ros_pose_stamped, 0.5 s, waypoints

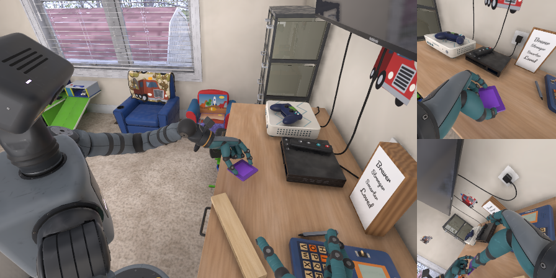R 372 -372 204, 54 84 0, 84 -54 7, 96, tips 15 -12 123, 21 106 124, 4 106 125, -13 107 122, -28 104 102. L 526 -83 70, 7 -72 -69, -100 -9 -2, 36, tips 15 -12 125, 15 -82 126, 6 -45 63, -10 -42 56, -22 -42 51. Camera 153 -441 548, 45 67 -58, 82 -57 -2
right_pose: {position: {x: 0.3723, y: -0.3723, z: 0.2044}, orientation: {x: -0.609, y: -0.362, z: -0.630, w: 0.318}}
right_gripper: {position: 0.0960}
right_thumb: {thumb_x: 0.0149, thumb_y: -0.0120, thumb_z: 0.1231}
right_index: {index_x: 0.0211, index_y: 0.1056, index_z: 0.1242}
right_middle: {middle_x: 0.0039, middle_y: 0.1063, middle_z: 0.1253}
right_ring: {ring_x: -0.0126, ring_y: 0.1067, ring_z: 0.1216}
right_little: {little_x: -0.0282, little_y: 0.1043, little_z: 0.1022}
left_pose: {position: {x: 0.5258, y: -0.0826, z: 0.0703}, orientation: {x: 0.676, y: -0.624, z: 0.293, w: 0.259}}
left_gripper: {position: 0.0362}
left_thumb: {thumb_x: 0.0154, thumb_y: -0.0123, thumb_z: 0.1246}
left_index: {index_x: 0.0155, index_y: -0.0822, index_z: 0.1257}
left_middle: {middle_x: 0.0062, middle_y: -0.0448, middle_z: 0.0630}
left_ring: {ring_x: -0.0101, ring_y: -0.0424, ring_z: 0.0558}
left_little: {little_x: -0.0220, little_y: -0.0423, little_z: 0.0509}

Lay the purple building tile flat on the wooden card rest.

left_pose: {position: {x: 0.4145, y: -0.1886, z: 0.0658}, orientation: {x: 0.568, y: -0.725, z: 0.246, w: 0.302}}
left_gripper: {position: 0.0207}
left_thumb: {thumb_x: 0.0157, thumb_y: -0.0232, thumb_z: 0.1236}
left_index: {index_x: 0.0160, index_y: -0.0713, index_z: 0.1249}
left_middle: {middle_x: 0.0062, middle_y: -0.0448, middle_z: 0.0629}
left_ring: {ring_x: -0.0105, ring_y: -0.0419, ring_z: 0.0564}
left_little: {little_x: -0.0216, little_y: -0.0423, little_z: 0.0508}
